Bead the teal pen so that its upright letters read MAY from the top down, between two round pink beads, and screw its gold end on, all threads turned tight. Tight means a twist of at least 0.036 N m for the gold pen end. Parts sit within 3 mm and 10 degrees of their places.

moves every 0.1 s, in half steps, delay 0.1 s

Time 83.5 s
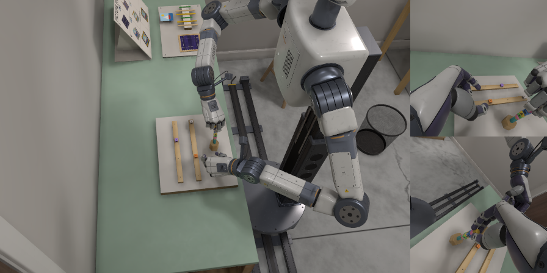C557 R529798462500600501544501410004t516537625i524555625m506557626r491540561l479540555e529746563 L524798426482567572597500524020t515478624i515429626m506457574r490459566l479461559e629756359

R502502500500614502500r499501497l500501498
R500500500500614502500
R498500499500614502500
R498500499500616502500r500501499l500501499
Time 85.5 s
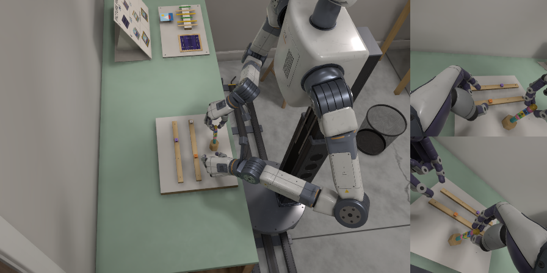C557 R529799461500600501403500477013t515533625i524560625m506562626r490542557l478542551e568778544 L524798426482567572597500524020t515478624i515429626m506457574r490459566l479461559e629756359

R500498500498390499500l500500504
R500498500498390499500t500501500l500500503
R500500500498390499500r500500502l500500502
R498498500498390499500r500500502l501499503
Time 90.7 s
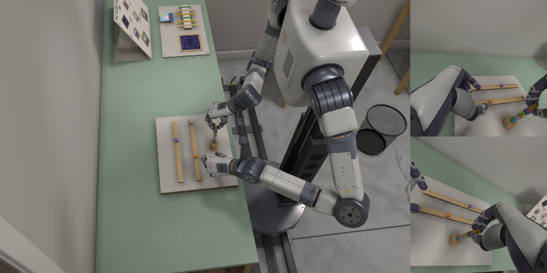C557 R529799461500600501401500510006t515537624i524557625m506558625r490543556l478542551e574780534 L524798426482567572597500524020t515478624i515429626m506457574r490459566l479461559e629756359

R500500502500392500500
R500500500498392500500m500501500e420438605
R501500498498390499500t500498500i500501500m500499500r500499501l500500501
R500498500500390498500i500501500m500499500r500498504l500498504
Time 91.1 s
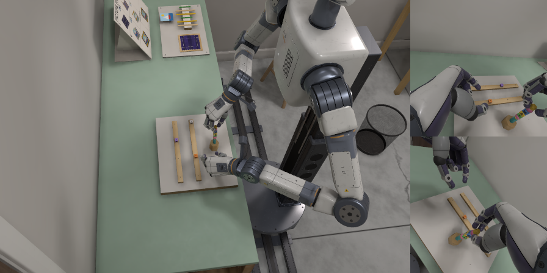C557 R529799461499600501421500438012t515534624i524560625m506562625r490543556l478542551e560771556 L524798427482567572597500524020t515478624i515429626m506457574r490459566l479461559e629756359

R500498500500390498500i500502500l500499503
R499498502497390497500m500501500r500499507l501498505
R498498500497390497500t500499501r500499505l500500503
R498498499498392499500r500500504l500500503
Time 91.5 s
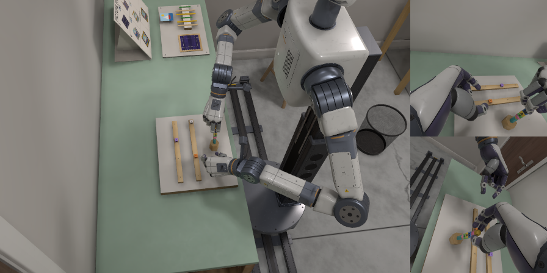C557 R530799462499600501489501401014t515533624i524562625m506561625r490541560l478540555e540755566 L524798426482567572597500524020t515478624i515429626m506457574r490459566l479461559e629756359

R498498499500392498500r500500502l500500502e434462454
R500498498500390498500r500500502
R501498498500390498500
R500498498500390498500l501500501
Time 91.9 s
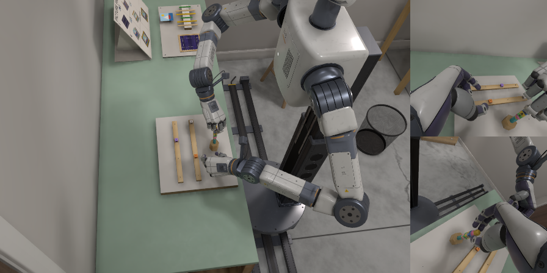C557 R529799462499600501562501421016t515532625i524562625m506562625r490541565l478540558e526746558 L524798426482567572597500524020t515478624i515429626m506457574r490459566l479461559e629756359

R500500498501388498500
R500500498501390498500
R501498498502390500500l500499501
R502498500502390500500
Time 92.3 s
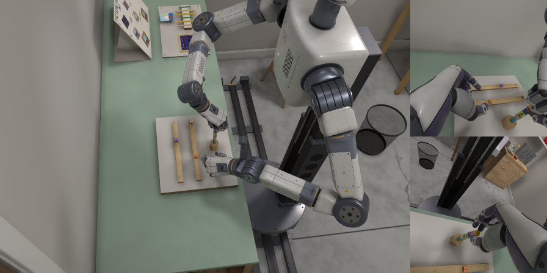C557 R529799462499600500598501479016t515532625i524562625m506562625r490540566l479540559e517742539 L524798426482567572597500524020t515478624i515429626m506457574r490459566l479461559e629756359

R500500500502396500500e480472414
R500500500502434500500
R500498500502474500500
hold
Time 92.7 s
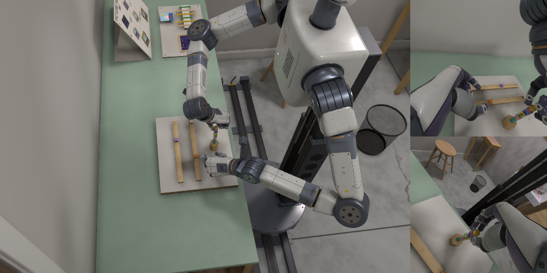C557 R529799461500600500585500553016t515532625i524562625m506562625r490540566l479539560e513738524 L524798426482567572597500524020t515478624i515429626m506457574r490459566l479461559e629756359

hold
R500500500500496500500t500506500i500496501m500496501e495492495
R501500498500494500500e492486494
R501498498500498500500t500507499i500495500m500496500e491482496
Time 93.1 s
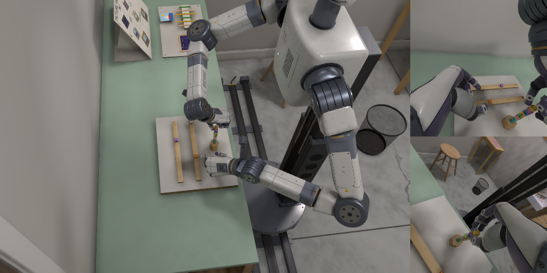C557 R529799462500600500583500555014t515532625i524562625m506562625r490540566l479539560e513737523 L524798427482567572597500524020t515478624i515429626m506457574r490459566l479461559e629756359

R500500500500508500500t500502499i500493499m500499499e493486504
R499500502500532500500i500493499m500499499
R499500502500558500500
R498500500498584500500t500503499i499500500
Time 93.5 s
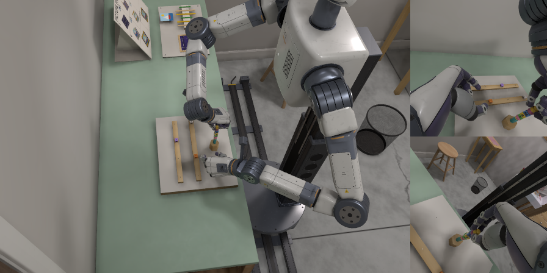C557 R530799461500600500588500548007t515535625i524555625m506560625r490540566l479539560e511735524 L524798426482567572597500524020t515478624i515429626m506457574r490459566l479461559e629756359

R500500500498604500500t501509497i499499499m500496498r500500499l500501499
R500500502500614500500t501514496i498496498m500494497r500500497l501500497
R500500502500616500500t502514495i498494497m500493497
R500500500498614500500t501513496r500500497l501501497
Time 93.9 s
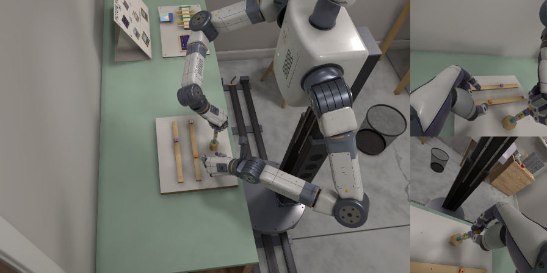C557 R529799461500600501598500481004t515538624i524553625m506560625r490540565l479539559e515740541 L524798426482567572597500524020t515478624i515429626m506457574r490459566l479461559e629756359

R500500500498616500500t501512496i499495498m499492497r500500497l501501497
R500500500498614500500
R502500500498610500500i499496499r500500497l500500498e573542567
R502500500498610500500e593568548
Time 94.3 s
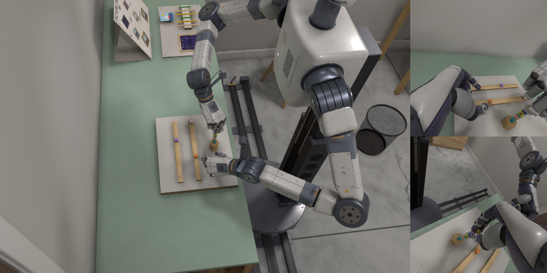C557 R529799462500600501552501415002t515539624i523552624m506560625r490540561l479540555e525743560 L524798426482567572597500524020t515478624i515429626m506457574r490459566l479461559e629756359

R502500500499610502500r500501497l500500498
R500500500500612502500
R498500499500614502500
R498500499500616502500t500512496m500491496r499501498l500501499
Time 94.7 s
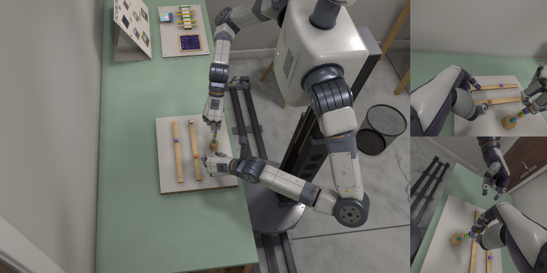C557 R530799462501600500486500401002t515539624i523552625m505560625r490541558l479540553e543757567 L524798426482567572597500524020t515478624i515429626m506457574r490459566l479461559e629756359

R500500498501616504500
R500500500501618504500
R500500500502618501500r500501499l500501499
R500500500502618501500
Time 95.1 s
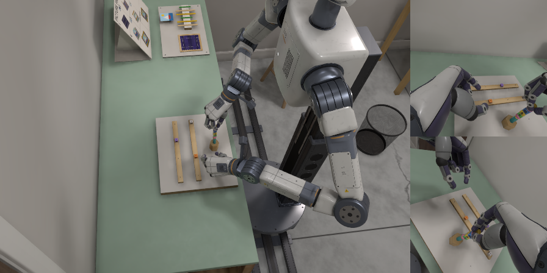C557 R529799461501600499418500443002t515538624i523552625m505559625r490542557l478541552e563774553 L524798426482567572597500524020t515478624i515429626m506457574r490459566l479461559e629756359

R500500500502614501500e562532370
R500500500502578501500
R500500500502536500500
R500500502
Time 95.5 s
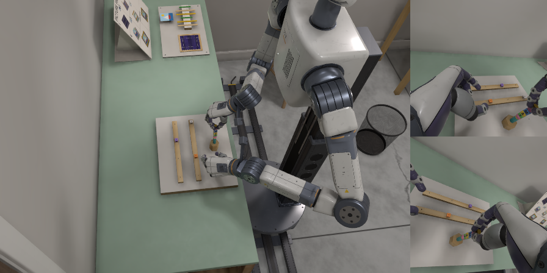C557 R529799461500600499403500524002t515538624i523552625m506559625r490542556l478542551e576781530 L524798426482567572597500524020t515478624i515429626m506457574r490459566l479461559e629756359

hold
Rt499510497i500497499m500493497r500501500
R500500500502494501500t500504499i500499500m500497499
R500500500502486501500t500499500i500501500m500501500r500499500
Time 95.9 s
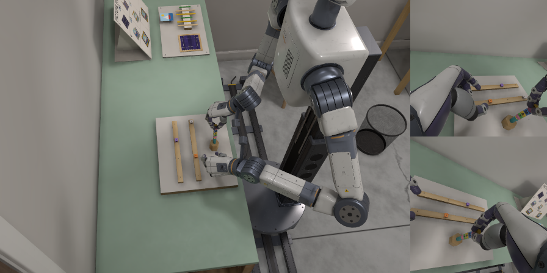C557 R529799461500600499404500528002t515538624i523552625m506559625r490542556l478542551e577781529 L524798427482567572597500524020t515478624i515429626m506457574r490459566l479461559e629756359

R500500500500456500500t500497500i500503500m500503500r500499500
R499500502500420498500t500496500i500505500m500505500e458482590
R499500502500396500500
R499500502500390500500m500501500
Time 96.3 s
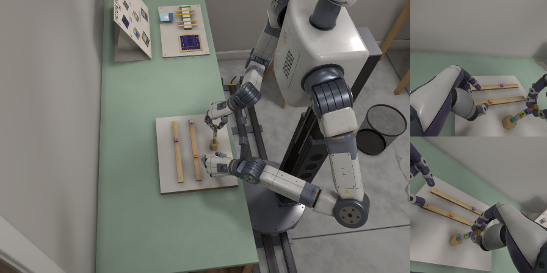C557 R529799461500600500400500506007t515536624i523554625m506562625r490542556l478542551e572780538 L524798426482567572597500524020t515478624i515429626m506457574r490459566l479461559e629756359

R500500500500390498500m500498500e420442607
R502498500500390498500
R500498500498390499500
R500498500498392499500t500499500i500503500r500500503l500498504
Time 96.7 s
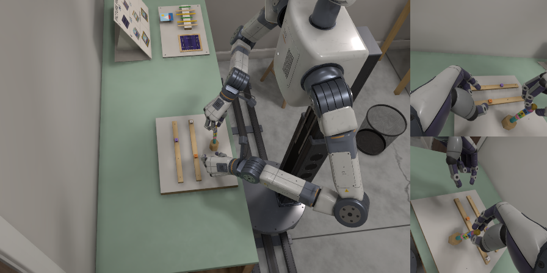C557 R529799461499600502432501426012t515533624i523557625m506563625r490542556l478542551e556768559 L524798426482567572597500524020t515478624i515429626m506457574r490459566l479461559e629756359

R498498500498390499500t500498500i500504500r500499504l500499503
R498498500499390496500m501500500r500498508l501498506
R498498500499390496500
R498498499499392496500i500501500l500500503
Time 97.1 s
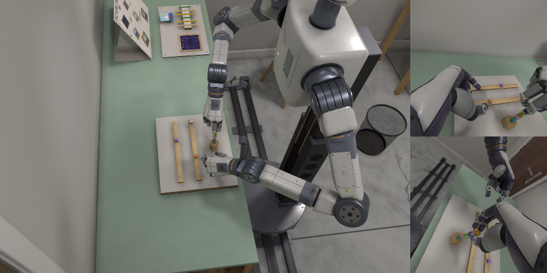C557 R530799462499600501495501400014t515532624i523560625m506562625r490541559l478540554e537752566 L524798427482567572597500524020t515478624i515429626m506457574r490459566l479461559e629756359

R500498498498392499500r500500502l500500502
R500498498500388498500r500500502l500500502
R501498498500390498500
R500498498500390498500
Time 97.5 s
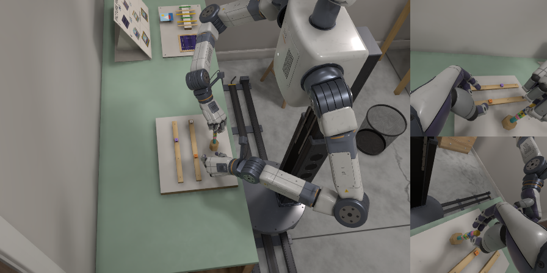C557 R529799462499600501574501432015t515532624i523562625m507562625r490540565l478539558e523744555 L524798426482567572597500524020t515478624i515429626m506457574r490459566l479461559e629756359

R500500498501388498500
R500500498501388498500
R501498498502390500500
R502498500502394500500
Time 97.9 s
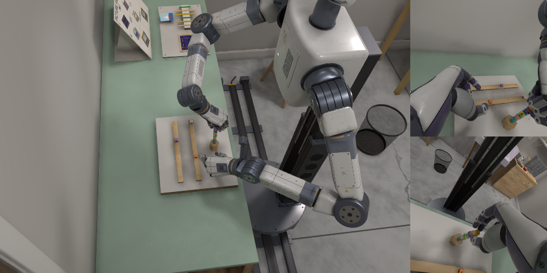C557 R529799462500600500600500505015t515532624i523562625m507562625r490540566l479539559e515741535 L524798426482567572597500524020t515478624i515429626m506457574r490459566l479461559e629756359

R500498500502426500500
R500500500502466500500
R498500500
hold
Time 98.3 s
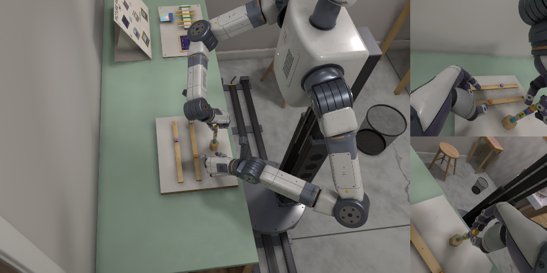C557 R529799461500600500584500554015t515532624i523562625m507562625r490540566l479539559e513738523 L524798426482567572597500524020t515478624i515429626m506457574r490459566l479461559e629756359

Rt500503500i500498500m500496500
R500498500500498500500t500505500i500497500m500495500e494488499
R500498502500494500500i500496500m500495500e491482498
R500498502500498500500t500504500i500496500m500494500e492482500
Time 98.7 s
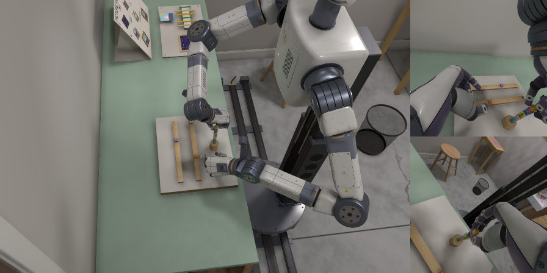C557 R529799462500600500584500555013t515533624i523561625m507560625r490540566l479539559e513737523 L524798426482567572597500524020t515478624i515429626m506457574r490459566l479461559e629756359

R500500502500506500500t500499500i500496501m500499500e493486504
R500500500500526500500t500504499i500500499m500498499e496496519
R500500500500550500500t501510497i500498499m499497498r500501498l500500499
R500500498498578500500t501516495i499497498m499494497r500500497l501500497
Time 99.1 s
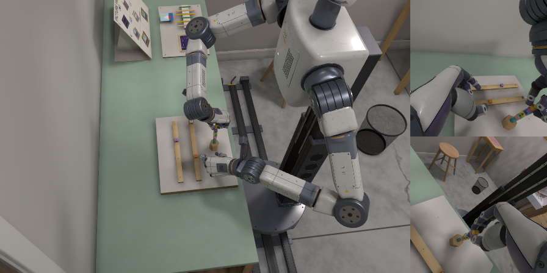C557 R529799462500600500587500550009t515533625i524557626m507557626r490540566l479539559e511735524 L524798426482567572597500524020t515478624i515429626m506457574r490459566l479461559e629756359

R500500498498600500500t502515495i499495498m499493496
R500500500500612500500i498493497m500492496r500500497
R500500502500616500500i499492497r500500497l501500498
R500500502498616500500m500493497l500500498
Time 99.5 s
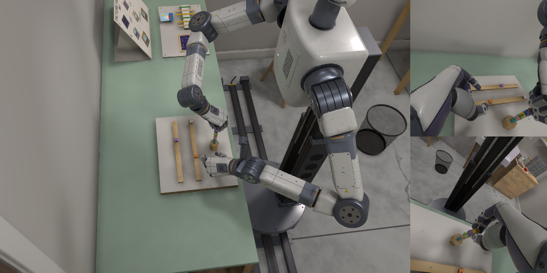C557 R529799461499600501599501485004t515538624i524558625m506556625r490540563l479539557e515739540 L524798426482567572597500524020t515478624i515429626m506457574r490459566l479461559e629756359

R500500500498616500500i499493498r500500497l500500498
R502500500498614500500l500500498
R502500500498610500500e568536572
R502500500498608500500r500501497l500501498e591564553
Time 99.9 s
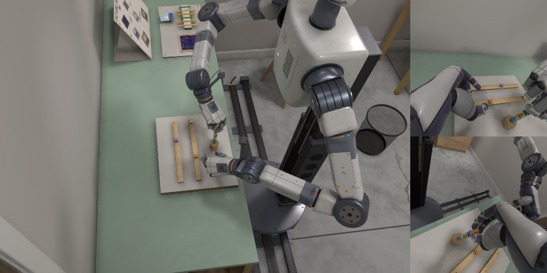C557 R529799462500600501555501417004t515538624i524557625m506556625r490540560l479539554e524743559 L524798426482567572597500524020t515478624i515429626m506457574r490459566l479461559e629756359

R502500500499610502500
R502500500499612502500e594574509
R500500498499616502500
R500500498500616502500r499501499l500501499
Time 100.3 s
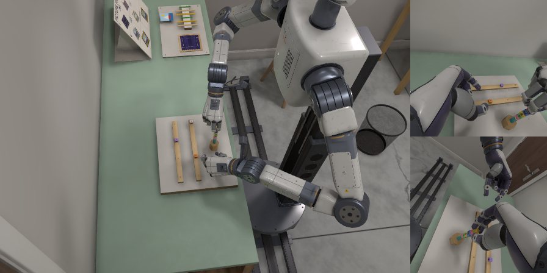C557 R530799462501600500480501402004t515538624i524557625m506556625r491541557l479540552e542757567 L524798426482567572597500524020t515478624i515429626m506457574r490459566l479461559e629756359

R498500499500618502500
R498500500501616504500
R500500500502616501500m500494498r500502499e585564390
R500500500502618501500
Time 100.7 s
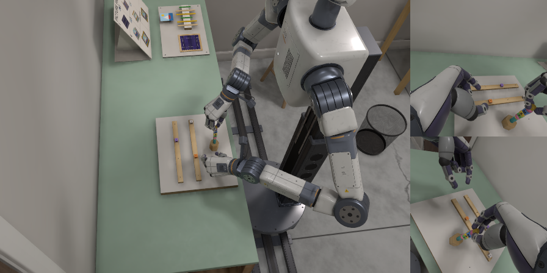C557 R529799461501600499414500448004t515538624i524557625m506556625r490542556l478541551e562773554 L524798426482567572597500524020t515478624i515429626m506457574r490459566l479461559e629756359

R500500498502616501500e564534370
R502500500502588501500
R502500500502544501500
hold
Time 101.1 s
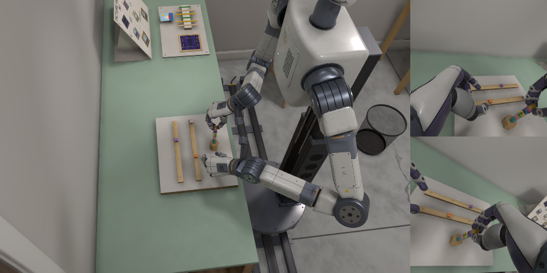C557 R529799461500600499402500522004t515538624i524557625m507556626r490543556l478541551e576781531 L524798426482567572597500524020t515478624i515429626m506457574r490459566l479461559e629756359

R500500502502502500500t502508498i498495498m499495498
hold
Rm499496498
R500500498500496500500t501505498i500498499m500498499
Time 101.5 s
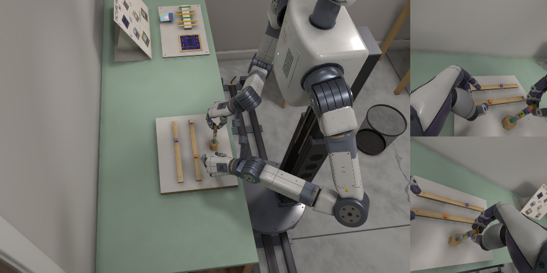C557 R529799462500600500404500528005t515537624i524557625m506556626r490543556l478541551e577781529 L524798427482567572597500524020t515478624i515429626m506457574r490459566l479461559e629756359

R500500500500490500500t500501499i501500500m501501500
R500500500500462500500t500498499i501502500m501503500
R500500500500426500500t500496500i500504500m500505500e460486583
R499500502500400500500m500504500
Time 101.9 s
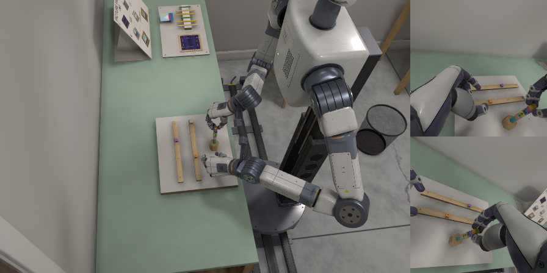C557 R529799461500600500401500516008t515536624i524559625m507557626r490543556l478541551e575781532 L524798426482567572597500524020t515478624i515429626m506457574r490459566l479461559e629756359

R499500502500392498500
R500500500500390498500m500502500r500498504l500500502e421442609
R500498500500390498500t500499500l500499503
R500498500498390499500r500498507l501498506
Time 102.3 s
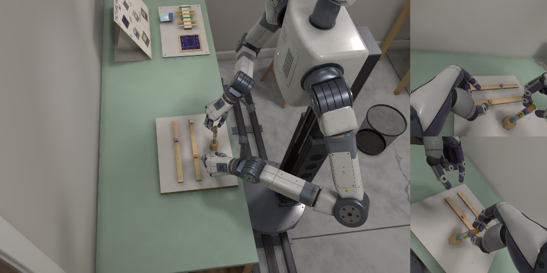C557 R529799461500600501417501445014t515533624i524562625m507561626r490543556l478541551e561773554 L524798427482567572597500524020t515478624i515429626m506457574r490459566l479461559e629756359

R500498500498388499500r500500504
R498500500498392499500r500500504l500500503
R498498500498392499500r500500502l500500502
R498498500500390498500r500500502l500500502
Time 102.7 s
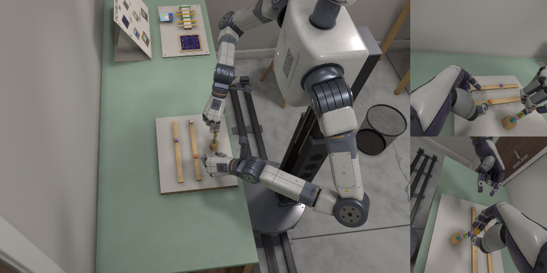C557 R530799461499600501481501402015t515532624i524562625m506562626r490541563l479540557e543757566 L524798426482567572597500524020t515478624i515429626m506457574r490459566l479461559e629756359

R498498500500390498500r500500502e425452462
R498498499499390496500
R500500498499390496500r500499501
R500498498500390498500r500499501
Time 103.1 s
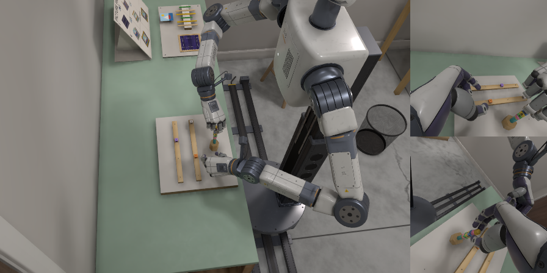C557 R529799462499600501556501417015t515532624i524562625m506562626r490541565l478540559e527746560 L524798426482567572597500524020t515478624i515429626m506457574r490459566l479461559e629756359

R501498498500390498500
R500498498501390498500
R500500500502390500500
R500500500502390500500
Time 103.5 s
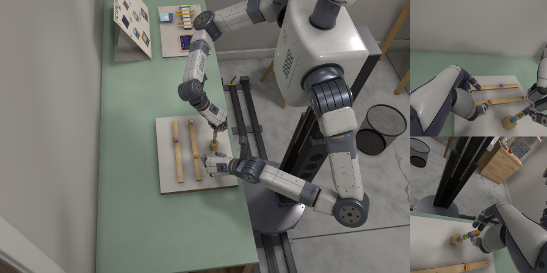C557 R529799461500600500596500471015t515532624i524562625m506562626r490540566l478540559e518743541 L524798426482567572597500524020t515478624i515429626m506457574r490459566l479461559e629756359

R500500500502390500500
R500498498502416500500e483476430
R500498498502460500500
hold
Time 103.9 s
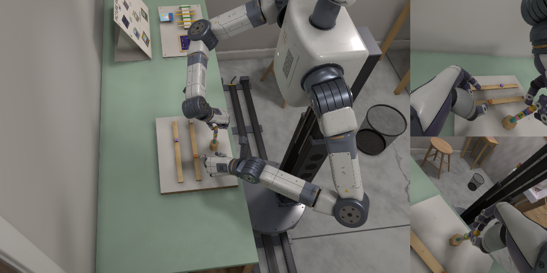C557 R529799461500600500589500547015t515532624i524562625m506562626r490540566l478540559e513738524 L524798426482567572597500524020t515478624i515429626m506457574r490459566l479461559e629756359

hold
Rm500498500
R502500500500496500500t500504501i500496501m500494500
R504498499500494500500e492484494
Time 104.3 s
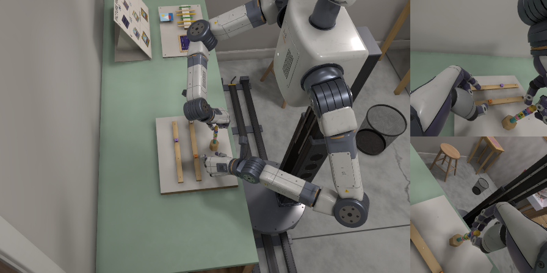C557 R529799462500600500584500555015t515532624i524562625m506562626r490540566l478540559e513738523 L524798427482567572597500524020t515478624i515429626m506457574r490459566l479461559e629756359

R502498500500498500500t500505500i500495500m500494500e491480496
R500500500500508500500t500501499i500493499m500499499e493484504
R498502500500532500500i500493500e499498523
R498500500500558500500
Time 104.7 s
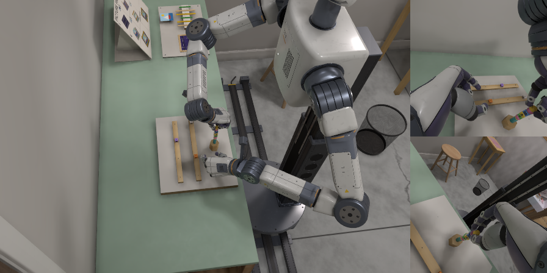C557 R530799461500600500584500555008t515534625i524557625m507558626r490540566l478540559e512735522 L524798426482567572597500524020t515478624i515429626m506457574r490459566l479461559e629756359

R500500500498584500500t500504499i499500499m500497499
R500500502498602500500t501510498i499499498m499495498r500500498l500500499
R499500502500614500500t502513497i499498498m499493498r500500497l501500497
R500500502500614500500t502513496i499495498
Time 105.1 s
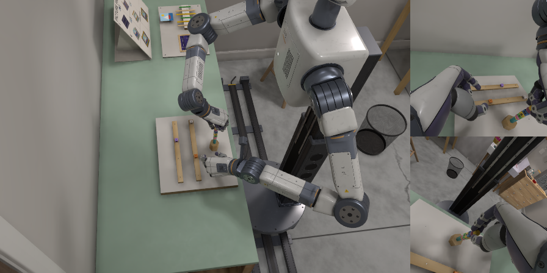C557 R529799461500600500599500512007t515534624i524553626m507558625r490540566l478540559e514738536 L524798426482567572597500524020t515478624i515429626m506457574r490459566l479461559e629756359

R500500500498614500500t501513496i498494498m500492497r500500497
R500500500498614500500i498493497r500500497l500500498
R500500500498614500500l500500498
R502500500498610500500r500500497l500500498e573544567
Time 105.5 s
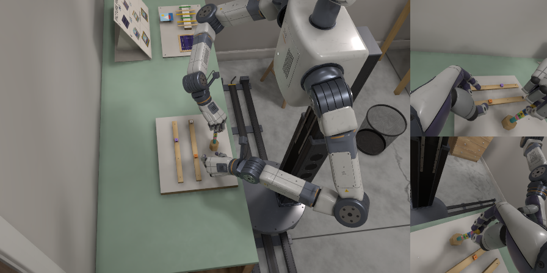C557 R529799461500600501569501427004t515536624i524554625m506557626r490540562l479540556e522743556 L524798426482567572597500524020t515478624i515429626m506457574r490459566l479461559e629756359

R502500500499610502500t501513495i499495498r500500497l500501498e593570548
R500500500500610502500
R500500500500612502500r500501498l500501498
R500500498499614502500
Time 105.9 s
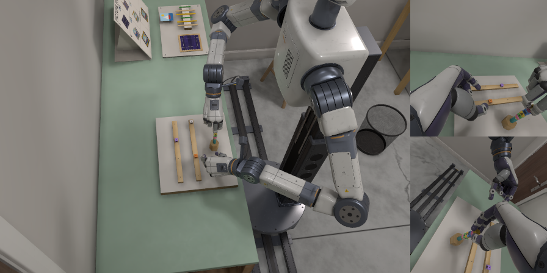C557 R530799462501600501496501400004t515536624i524553625m506557626r490540559l479540553e539754566 L524798426482567572597500524020t515478624i515429626m506457574r490459566l479461559e629756359

R500500498500616502500
R498500500500618502500m499492496r499501499l500501499
R498500500500618502500
R500500500503618503500
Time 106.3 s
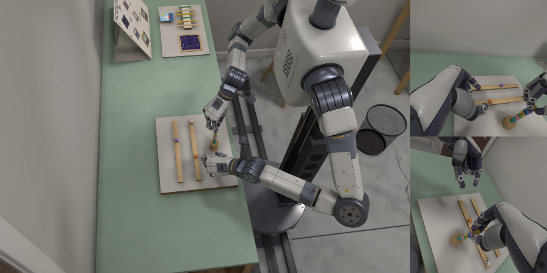C557 R529799461501600499424501435004t515536624i524553625m506557626r490541558l478541552e558770558 L524798426482567572597500524020t515478624i515429626m506457574r490459566l479461559e629756359

R500500500502616501500r500501499
R502498500502614501500e563532368
R502498500504580501500
R502498500504536501500
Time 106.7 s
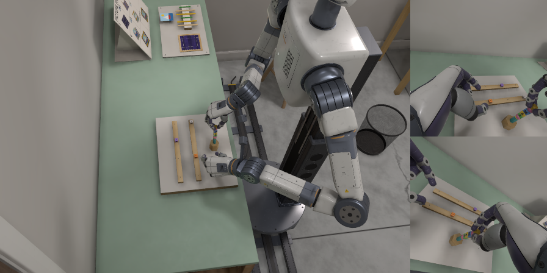C557 R529799461500600499401500512004t515536624i524553625m506557625r490542556l478542551e575781534 L524798426482567572597500524020t515478624i515429626m506457574r490459566l479461559e629756359

R500500502
hold
Rt501511496i498496498m500493497r500501499
R500500500500494500500t500505499i499498500m500497499
